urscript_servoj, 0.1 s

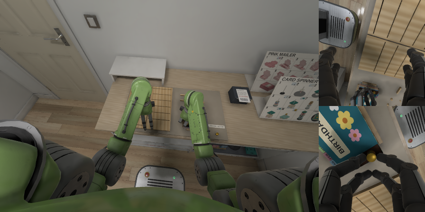R joints -11 -9 34 82 130 135 -9, 452 -123 66, 0 0 -100, -86 50 0, 18, tips 18 -17 146, 18 17 147, -18 7 147, -18 -8 146. L joints -14 -36 81 66 57 -144 -93, 416 111 167, 0 0 -100, 97 26 0, 126, tips 18 74 147, 18 -75 147, -18 -74 147, -18 74 147. Torso joints 765. Base. Camera 100 7 816, 51 5 -86, 10 -99 0
servoj([-0.1978, -0.1625, 0.5886, 1.4296, 2.2633, 2.3554, -0.1540]) # right
rq_move(219) # right
set_thumb([0.018, -0.017, 0.146]) # right
set_index([0.018, 0.017, 0.147]) # right
set_middle([-0.018, 0.007, 0.147]) # right
set_ring([-0.018, -0.008, 0.146]) # right
servoj([-0.2528, -0.6272, 1.4205, 1.1470, 0.9968, -2.5147, -1.6307]) # left
rq_move(0) # left
set_thumb([0.018, 0.074, 0.147]) # left
set_index([0.018, -0.075, 0.147]) # left
set_middle([-0.018, -0.074, 0.147]) # left
set_ring([-0.018, 0.074, 0.147]) # left
set_torso([0.765])
set_base([0.000, 0.000, 0.0000])

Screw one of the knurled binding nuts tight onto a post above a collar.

servoj([-0.1962, -0.1571, 0.5812, 1.4319, 2.2617, 2.3579, -0.1109]) # right
rq_move(255) # right
set_thumb([0.018, -0.004, 0.141]) # right
set_index([0.018, -0.003, 0.137]) # right
set_middle([-0.018, -0.010, 0.137]) # right
set_ring([-0.018, 0.009, 0.137]) # right
set_index([0.018, -0.074, 0.147]) # left
